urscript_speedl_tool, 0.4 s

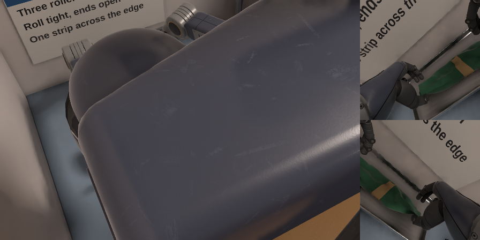R -87 748 844, -1 100 3, -55 -3 83, 39, tips 15 20 124, 24 74 125, 6 74 125, -10 40 66, -21 39 59. L -277 747 746, -1 100 3, 37 3 -93, 39, tips 15 -20 125, 24 -74 125, 6 -74 125, -10 -41 66, -21 -39 60. Base. Camera 1643, -3 78 62, 100 3 0

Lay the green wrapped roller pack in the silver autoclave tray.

speedl(in_tool([-0.003, -0.122, -0.090, -0.10, 0.00, 0.00]), a=5) # right
rq_move(149) # right
set_thumb([0.000, 0.000, 0.000]) # right
set_index([0.000, 0.000, 0.000]) # right
set_middle([0.000, 0.000, 0.000]) # right
set_ring([0.000, 0.000, 0.000]) # right
set_little([0.000, 0.000, 0.000]) # right
speedl(in_tool([0.020, 0.113, -0.092, 0.12, 0.02, 0.06]), a=5) # left
rq_move(150) # left
set_thumb([0.000, 0.000, 0.000]) # left
set_index([0.000, 0.000, 0.000]) # left
set_middle([0.000, 0.000, 0.000]) # left
set_ring([0.000, 0.000, 0.000]) # left
set_little([0.000, 0.000, 0.000]) # left
set_base([0.000, 0.000, 0.000])
